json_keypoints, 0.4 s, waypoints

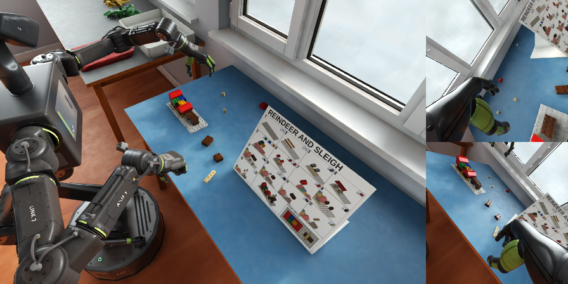R 381 -243 145, 1 -1 -100, 82 57 0, 22, tips 15 21 124, 15 72 125, 6 43 74, -10 40 66, -21 39 60. L 601 155 245, 8 4 -100, -94 33 -6, 70, tips 15 -4 124, 23 -89 125, 7 -89 125, -10 -40 66, -22 -39 60. Base. Camera 380 -759 875, 18 63 -75, 95 -30 -2
{"right": {"points": [380.5, -242.3, 265.0, 363.9, -255.1, 145.0, 398.5, -231.4, 145.0], "thumb": [15.2, 20.9, 124.4], "index": [15.0, 72.5, 125.3], "middle": [6.5, 43.1, 74.2], "ring": [-9.8, 40.2, 65.9], "little": [-21.5, 39.3, 59.7]}, "left": {"points": [591.0, 150.0, 364.6, 558.2, 169.5, 242.2, 643.3, 139.9, 248.0], "thumb": [14.8, -4.1, 124.3], "index": [23.3, -89.3, 125.4], "middle": [6.6, -89.2, 125.4], "ring": [-9.9, -40.1, 66.1], "little": [-21.7, -39.2, 59.9]}, "base": [0.0, 0.0, 0.000]}

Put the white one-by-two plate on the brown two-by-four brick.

{"right": {"points": [380.3, -242.2, 265.7, 363.3, -255.1, 145.8, 398.0, -231.4, 145.7], "thumb": [15.3, 21.6, 124.4], "index": [14.9, 71.8, 125.3], "middle": [6.7, 43.5, 73.3], "ring": [-9.9, 40.2, 65.7], "little": [-21.5, 39.5, 58.0]}, "left": {"points": [590.7, 150.8, 365.2, 559.2, 169.5, 242.8, 642.0, 140.8, 248.6], "thumb": [14.8, 8.4, 124.3], "index": [17.0, -103.1, 125.5], "middle": [5.4, -47.0, 94.2], "ring": [-9.9, -40.1, 65.7], "little": [-21.5, -39.2, 60.0]}, "base": [0.0, -0.1, 0.000]}
